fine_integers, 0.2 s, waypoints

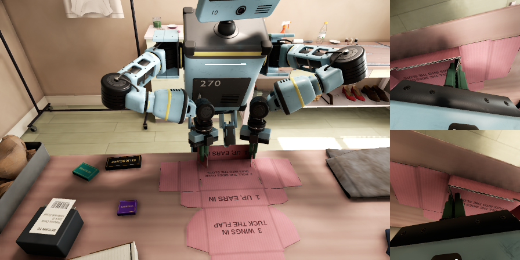R 400 -101 50, 22 1 -98, -46 88 -9, 3. L 395 102 52, 20 0 -98, 41 91 8, 2. Base. Camera 1044 -178 687, -79 5 -61, 5 100 1
39961,-10080,4997,-7117,28368,-575,265,39473,10192,5220,6382,28709,638,248,0,0,0

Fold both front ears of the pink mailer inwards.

40275,-11662,4795,-2643,29102,-56,0,39861,11742,4967,1837,29334,180,0,-8,-2,2
